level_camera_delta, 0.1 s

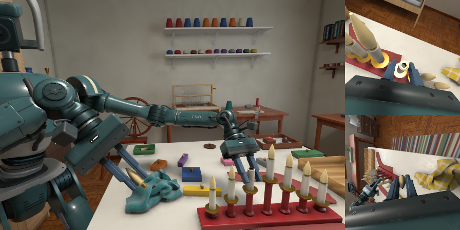R -75 186 313, 67 74 -6, -69 58 -44, 17. L 229 299 487, 18 71 -68, -97 1 -25, 33. Base. Camera 1206, -1 20 98, 100 3 0

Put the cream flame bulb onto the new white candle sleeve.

R500500500500500500497 L500500500 B500500500
